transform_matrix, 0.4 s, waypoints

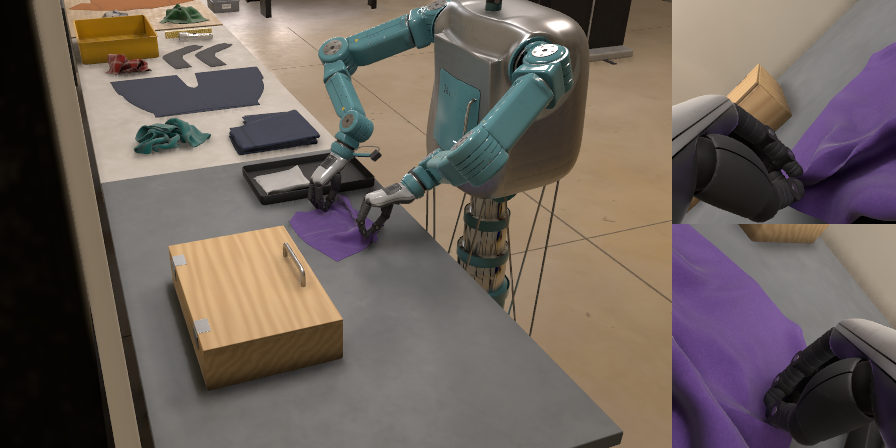R 446 -76 864, 1 0 -100, 97 24 1, 0, tips 15 45 121, 21 53 124, 4 52 123. L 411 126 888, 34 0 -94, -94 0 -34, 0, tips 15 -43 122, 21 -55 124, 4 -54 124. Base. Camera 1010 1498 1736, -31 -82 -48, -94 35 0
right matrix: -0.242 0.970 0.014 0.446 0.970 0.242 0.002 -0.076 -0.002 0.014 -1.000 0.864; gripper: 0.000; thumb: 0.015 0.045 0.121; index: 0.021 0.053 0.124; middle: 0.004 0.052 0.123
left matrix: -0.005 -0.941 0.338 0.411 -1.000 0.004 -0.003 0.126 0.002 -0.338 -0.941 0.888; gripper: 0.000; thumb: 0.015 -0.043 0.122; index: 0.021 -0.055 0.124; middle: 0.004 -0.054 0.124
base: 0.000 0.000 0.000

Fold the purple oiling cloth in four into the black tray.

right matrix: -0.242 0.970 0.013 0.446 0.970 0.242 0.001 -0.076 -0.002 0.013 -1.000 0.874; thumb: 0.016 0.040 0.123; index: 0.021 0.056 0.124; middle: 0.004 0.057 0.124
left thumb: 0.017 -0.055 0.118; index: 0.020 -0.046 0.121; middle: 0.004 -0.051 0.122
